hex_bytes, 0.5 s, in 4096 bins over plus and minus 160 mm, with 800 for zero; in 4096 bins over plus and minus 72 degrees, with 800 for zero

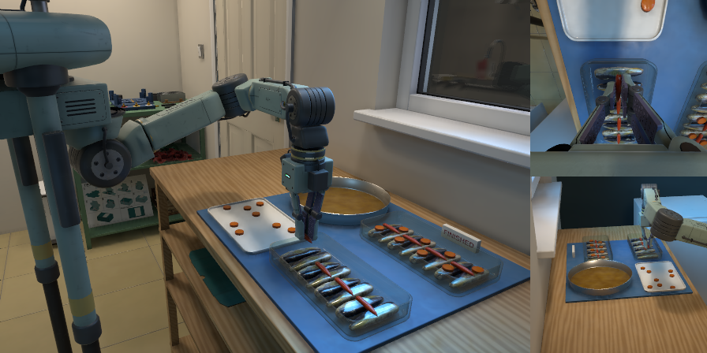R 80 368 714, 0 100 0, 89 0 46, 9. Base. Camera 451, 0 34 94, 100 0 0

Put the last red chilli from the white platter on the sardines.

7EC8038478048077F9ECB800800800
